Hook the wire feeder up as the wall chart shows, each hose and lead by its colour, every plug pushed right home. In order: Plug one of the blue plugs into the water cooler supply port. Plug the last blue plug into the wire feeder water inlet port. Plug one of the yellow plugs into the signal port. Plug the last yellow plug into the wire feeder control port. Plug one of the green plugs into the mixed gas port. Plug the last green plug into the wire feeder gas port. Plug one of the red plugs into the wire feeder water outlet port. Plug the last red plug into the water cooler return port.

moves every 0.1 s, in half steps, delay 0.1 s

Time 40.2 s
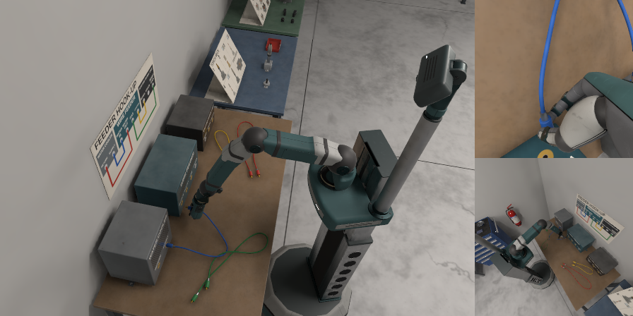C549 R457885503458568561491563423004t515534624i517560626m506546563e522754490

Rt501514496i501486495
hold
hold
hold
hold
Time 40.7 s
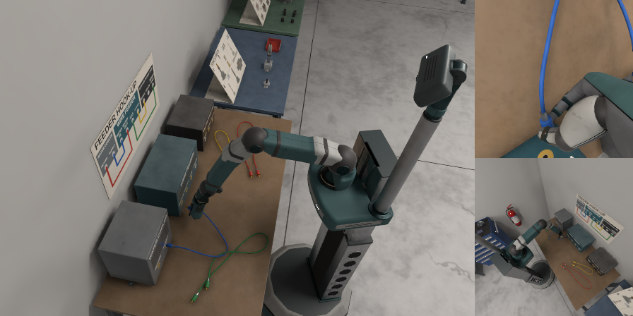C549 R457885503458568561491563423004t515534624i515561626m506546563e522754490

hold
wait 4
R496500516501498503500
R493500530504498505500
R488500530504498505500
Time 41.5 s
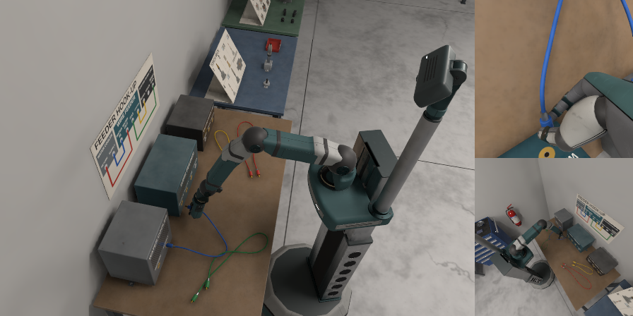C549 R456885506457566561490564424003t516534624i515561626m506546563e522754492

R486500522503498504500
R492500511
hold
hold
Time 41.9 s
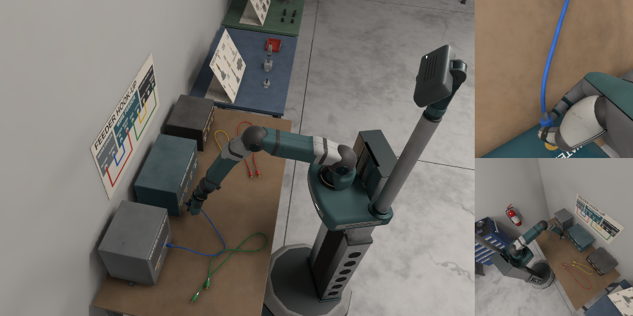C549 R454885509455565562490565425003t516534624i515561626m506546563e522755493

hold
hold
hold
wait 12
R496502498
